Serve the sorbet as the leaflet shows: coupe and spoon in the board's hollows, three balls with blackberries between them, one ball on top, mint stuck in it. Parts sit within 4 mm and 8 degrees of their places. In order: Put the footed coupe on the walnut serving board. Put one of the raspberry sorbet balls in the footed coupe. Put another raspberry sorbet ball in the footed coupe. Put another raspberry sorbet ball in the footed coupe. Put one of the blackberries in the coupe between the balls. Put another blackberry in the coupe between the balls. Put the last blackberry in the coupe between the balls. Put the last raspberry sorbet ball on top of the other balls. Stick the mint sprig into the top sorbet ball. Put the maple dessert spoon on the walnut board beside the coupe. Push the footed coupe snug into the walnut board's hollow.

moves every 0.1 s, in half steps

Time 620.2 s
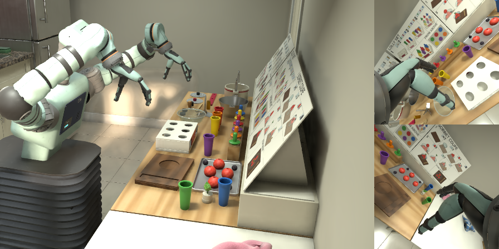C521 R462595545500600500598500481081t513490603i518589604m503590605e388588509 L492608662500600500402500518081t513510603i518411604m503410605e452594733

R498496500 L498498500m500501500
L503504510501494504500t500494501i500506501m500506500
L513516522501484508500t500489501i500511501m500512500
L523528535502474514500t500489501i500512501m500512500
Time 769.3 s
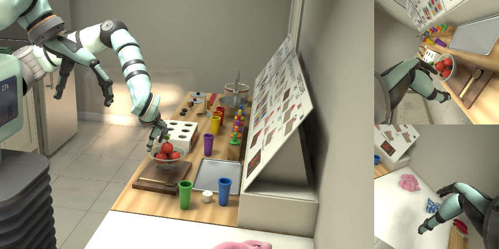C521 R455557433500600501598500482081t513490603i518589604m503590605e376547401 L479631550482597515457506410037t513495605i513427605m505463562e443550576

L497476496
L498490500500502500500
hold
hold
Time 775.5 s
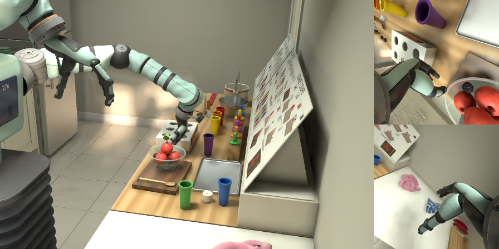C521 R455557433500600500598500482081t513490603i518589604m503590605e376547401 L492654601450578463480448417015t512479604i513441605m505463563e442577614

L497496494
Lt501505501
hold
hold
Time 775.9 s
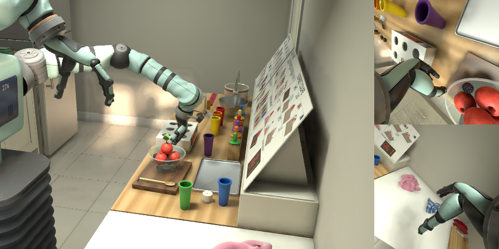C521 R455557433500600500598500482081t513490603i518589604m503590605e376547401 L492654601450578463480448417016t512480604i513441605m505463563e442577614

hold
L498498500t502505500
L499498504
L497494506
L497488508
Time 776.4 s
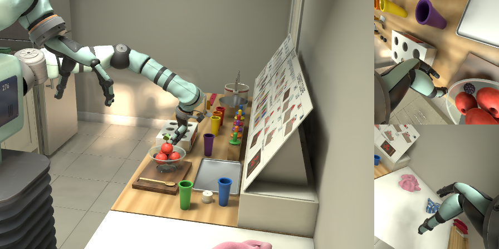C521 R455557433500600500598500482081t513490603i518589604m503590605e376547401 L492654601450578463480448417018t513483604i513441605m505463563e442577614

L501474508t501502501
L505458505502502500500t500498500
L510456486502512500500t499496500
L517462461504522499500
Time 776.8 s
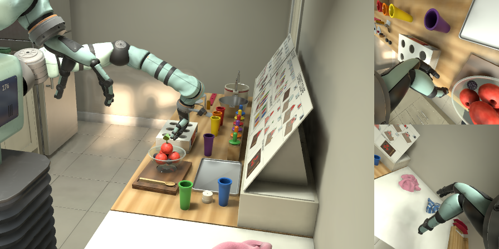C521 R455557433500600500598500482081t513490603i518589604m503590605e376547401 L493647601448578466477449417019t514483605i513441605m505463563e442573614

L522476439508532501500
L526488422508540501500
L523494418508544499500
L516494421508546497500
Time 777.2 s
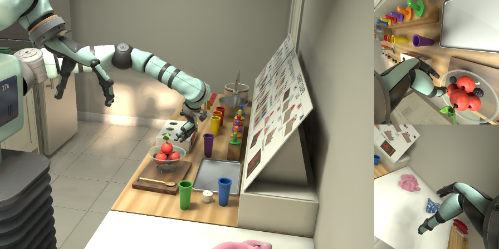C521 R455557433500600500598500482081t513490603i518589604m503590605e376547401 L499644586441580486454453424016t513481605i513441605m505463563e447574601

L503492429507546495500
L487490435507544495500
L474486443507544495500
L465484448507544495500
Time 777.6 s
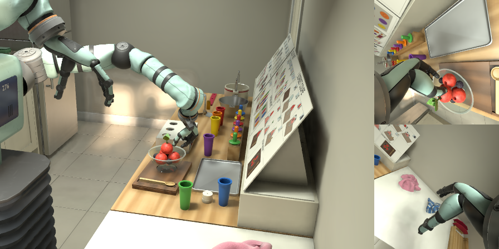C521 R455557433500600500598500482081t513490603i518589604m503590605e376547401 L497643572444582512429460442016t513481605i513441605m505463563e448571595

L455486454505544495500
L454490460505542495500e494472503
L460500475503532495500
L468512488502522498500
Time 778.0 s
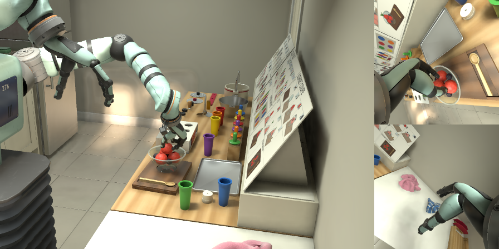C521 R455557433500600501598500482081t513490603i518589604m503590605e376547401 L489641564454583532413465465016t513481605i513441605m505463563e446565597

L482522502500512500500
L494526515500504500500
L498516512
hold
